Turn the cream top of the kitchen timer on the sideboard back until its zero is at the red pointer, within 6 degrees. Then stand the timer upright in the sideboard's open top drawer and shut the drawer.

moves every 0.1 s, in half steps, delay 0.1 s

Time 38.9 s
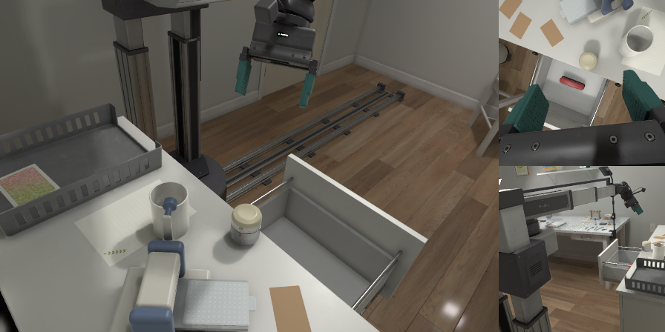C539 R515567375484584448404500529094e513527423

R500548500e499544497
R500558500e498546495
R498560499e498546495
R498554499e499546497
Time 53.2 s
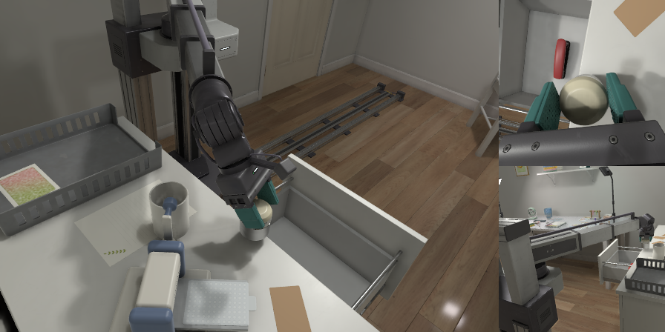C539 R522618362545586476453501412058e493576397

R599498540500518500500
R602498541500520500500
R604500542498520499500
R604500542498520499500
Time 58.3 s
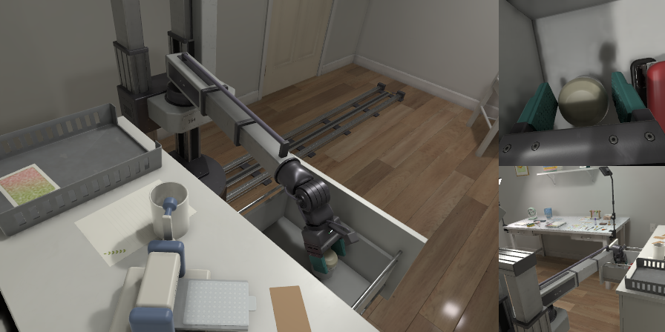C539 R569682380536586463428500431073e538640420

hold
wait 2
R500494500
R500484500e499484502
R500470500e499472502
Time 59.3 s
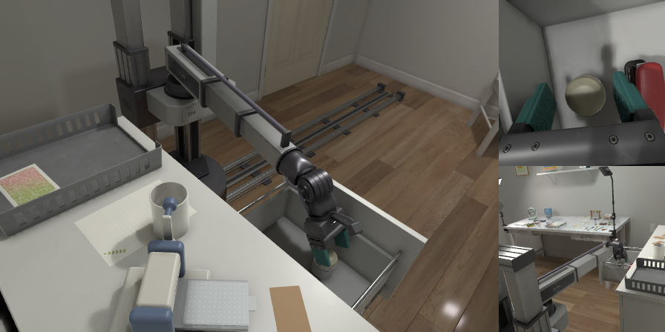C539 R569671380536585462428500431073e538629420

R500444500e496454503
R500444500e499454502
R500446500e499456502
R500446500e499454502
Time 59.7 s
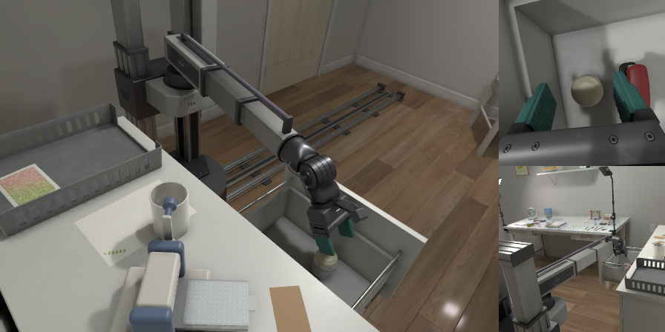C539 R569662380537585462428500431073e538622420

R500444500e499454502
R500444500e499454502
R500444500e499454502
R500446500e500454500
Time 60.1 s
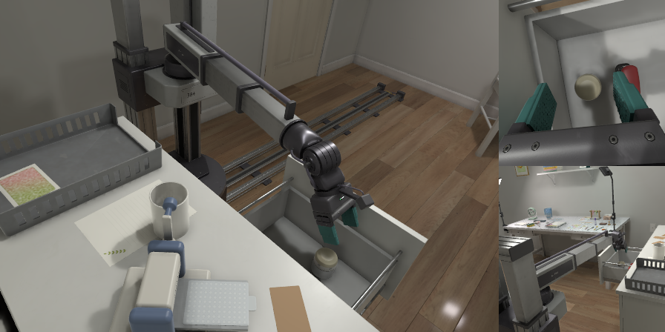C539 R569651380537585462428500431073e538609420

R500446500e500454500
R500444500e499454502
R500446500e499454502
R500446500e499454502
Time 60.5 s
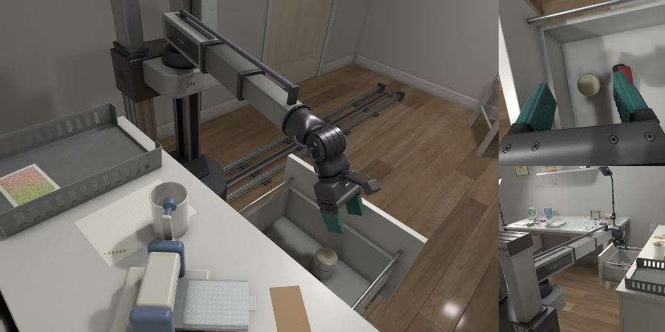C539 R569641380537585462428500431073e538599420

R500450500e500456500
R500458500e504456497
R500470500e504468497
R500486500
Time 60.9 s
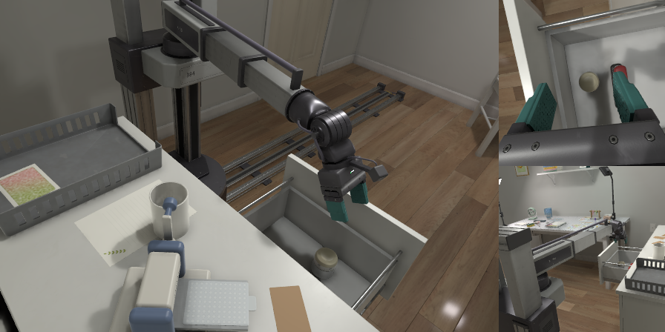C539 R569632380536586463428500431073e538590420

hold
hold
R506504511497502507460
R511506523492502516460
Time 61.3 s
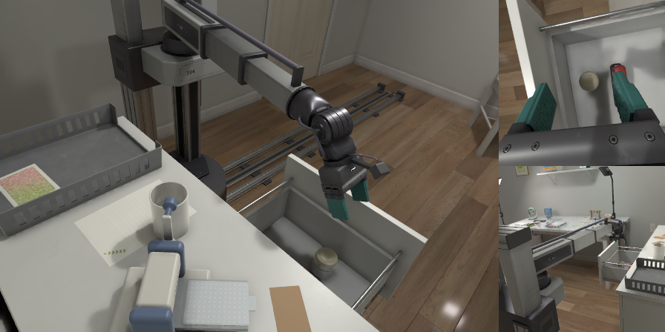C539 R569632381534586462427498431073e539590421

R520506534490504526460
R522504539488506530500
R523500544487506533500
R523498546487506533460
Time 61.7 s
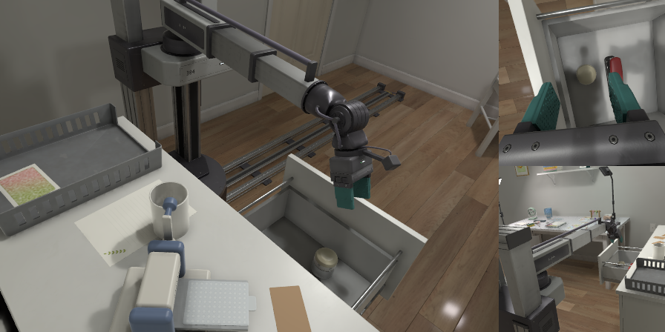C539 R573633389515587454428478435054e551590431

R523494544488506534460
R523492544488506534460
R523486544488506534464
R523482546487506533500
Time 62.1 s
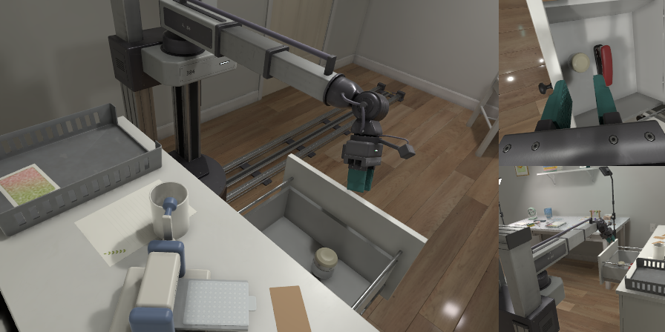C539 R578631398491584446433455441021e565590443

R523480544487506533500
R523478544489506532500
R521478536491504529500
R515480529492504521500
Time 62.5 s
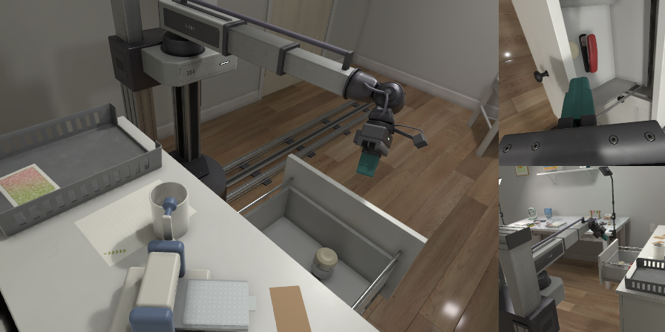C539 R583627407471574440444436448000e578590453

R508488515497502512500
hold
R500498500
hold
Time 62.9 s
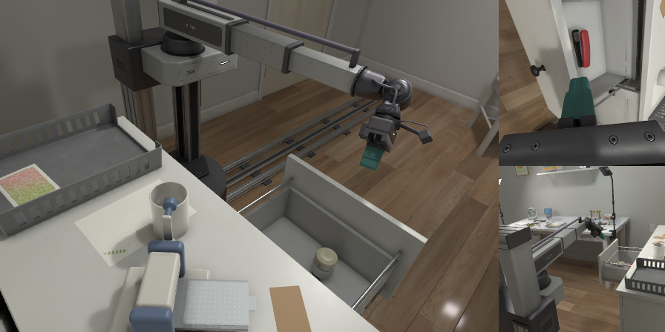C539 R584625409466572439447432449000e581590455

hold
R500504500500500500500
R500514500e500516500
R500530500e500530500
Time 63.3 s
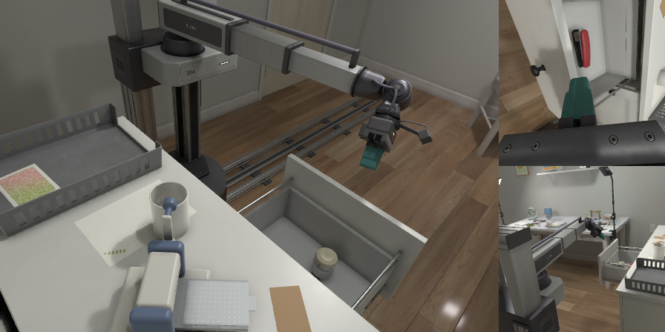C539 R584626410466572439447432449000e581591455

R500546500e499540497
R500558500e498546495
R500558500e498546495
R500556500e499546497
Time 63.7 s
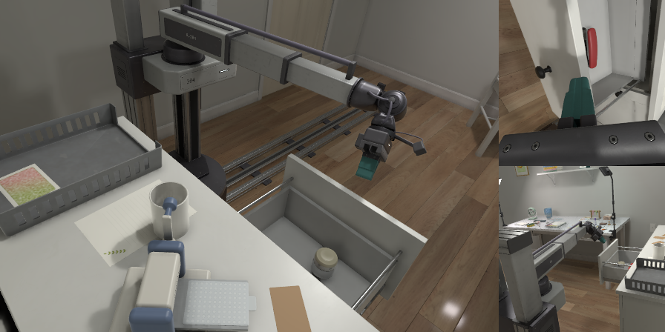C539 R584636409467573440447433448000e581601455

R500552500e501546498
R500554500e501546498
R500552500e501546498
R500546500e502544501
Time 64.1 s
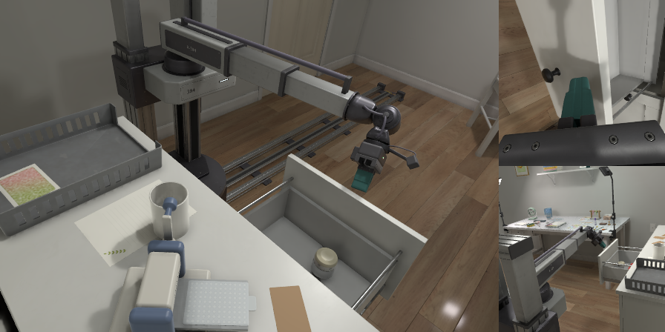C539 R584646409467573440447433448000e581611455

R500532500e503536504
hold
hold
hold
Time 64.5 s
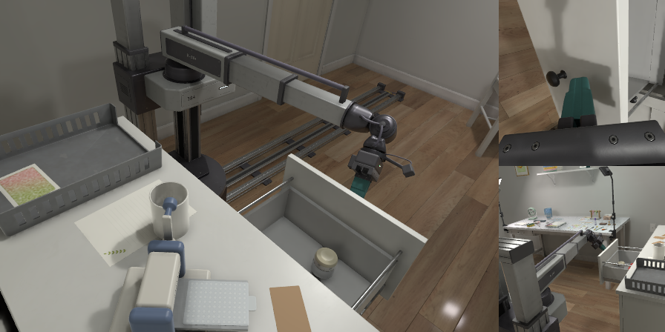C539 R584650409466572439447432449000e581616455

hold
hold
R491500491
R482500483
R472500471
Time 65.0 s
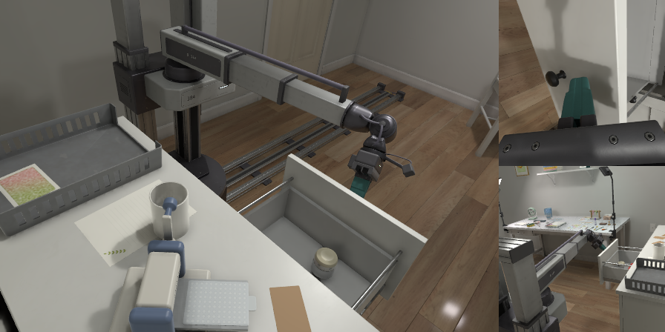C539 R583650408466572439447432449000e579615454

R462500462
R447500449
R430500432
R422500426
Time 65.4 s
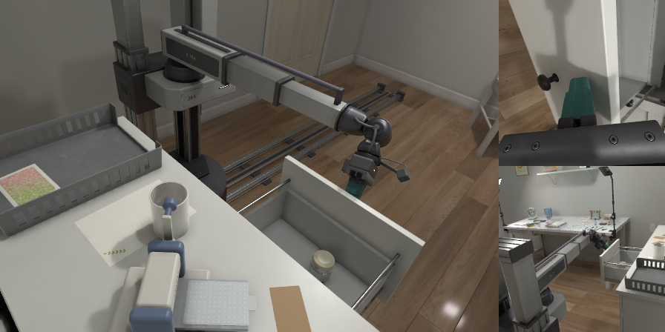C539 R575650401467572439447432449000e572615446

R420500425
R419500422
R419500422
R418500424
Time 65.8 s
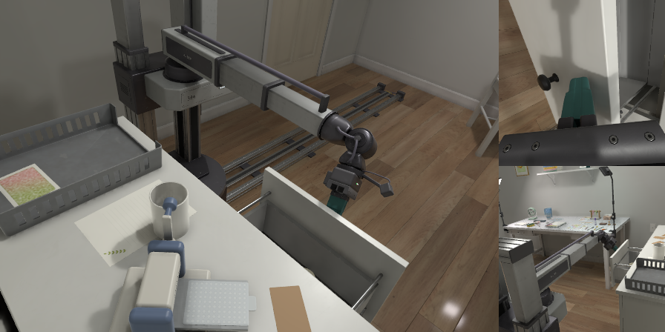C539 R560650386467572439447432449000e558615433

R420500425
R419500422
R418500424499502502500
R424500427
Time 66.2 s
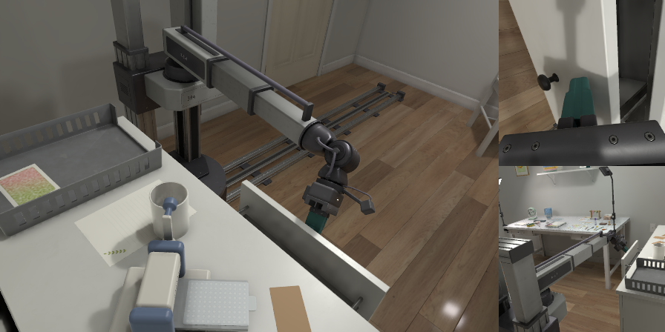C539 R545650372467572439447432449000e545615421

R428500433
R439498442
R448498451
R457498460
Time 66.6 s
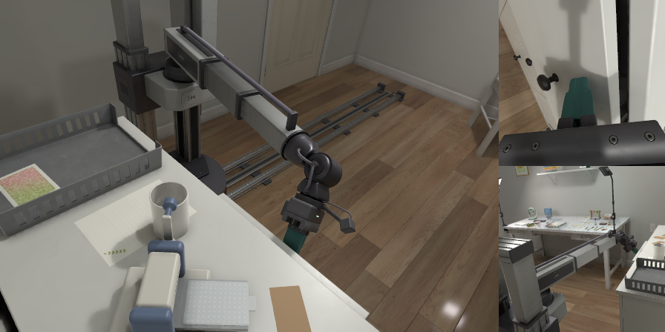C539 R532650360466572439447432450000e536615411

R460498463
R466498469
R473498477
R481500484
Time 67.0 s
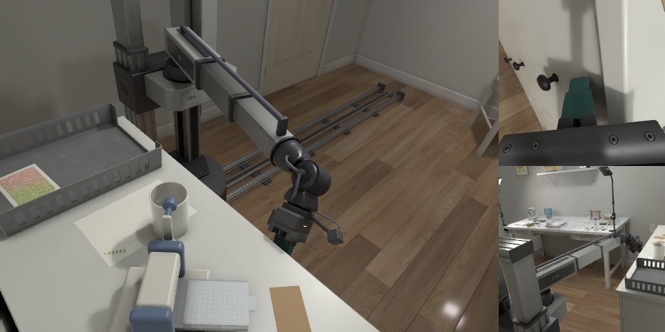C539 R527650355466572439447432450000e532615406

hold
hold
R496500505
R508500526499498502540
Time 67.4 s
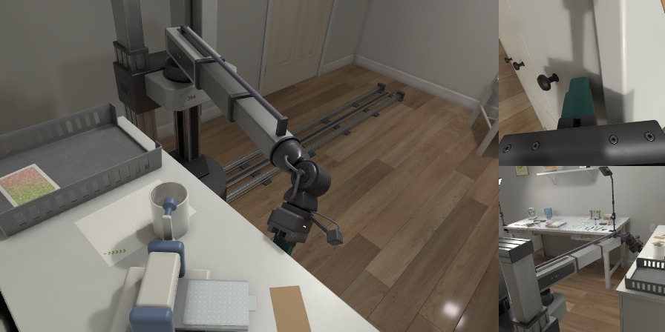C539 R527650355466572439447432450000e532615407

R524498553500498500540
R541498572500500500540
R545500578500500500540
R544500576499500502540
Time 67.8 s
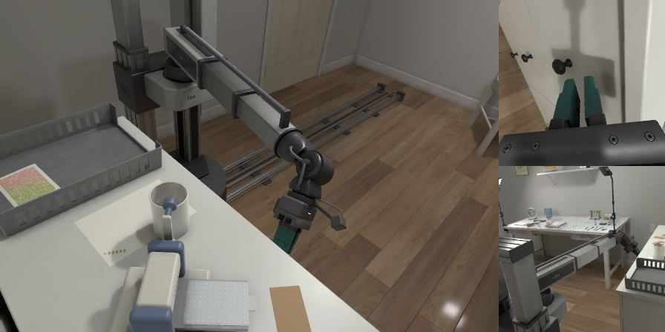C539 R533650368466572439447432450019e537615419

R538500566499500502540
R529500551500500500540
R516500527501500498540
R508500511501500498540
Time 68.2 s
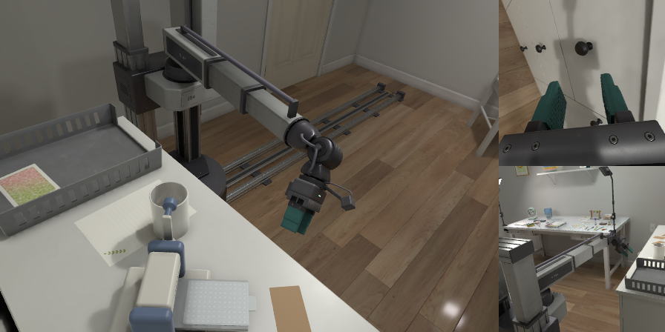C539 R539650379466571439447431450055e542615430

R502502501500500500539
hold
hold
hold
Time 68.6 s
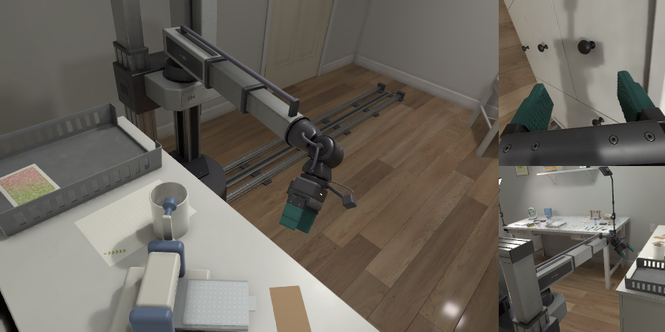C539 R540650379466571439447432450091e542615430

hold
hold
R500500500
hold
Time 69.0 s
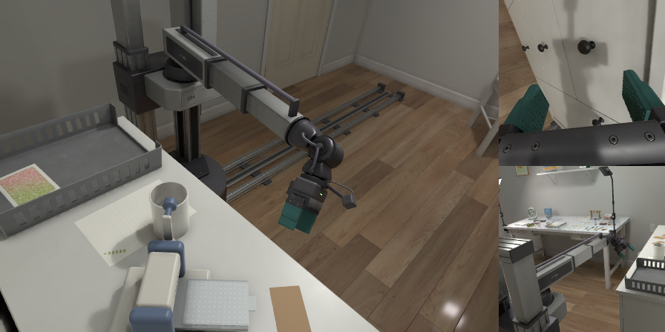C539 R540650379466571439447432450094e542615430

hold
hold
hold
hold
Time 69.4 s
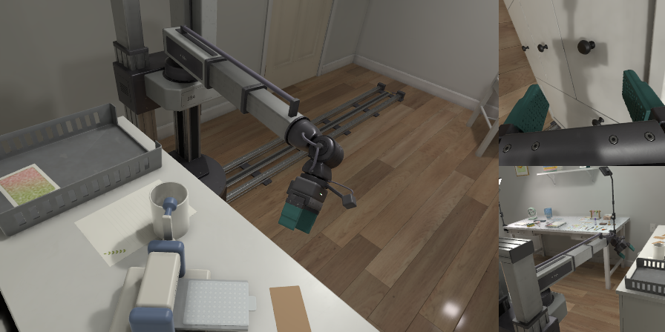C539 R540650379466571439447431450094e542615430

done
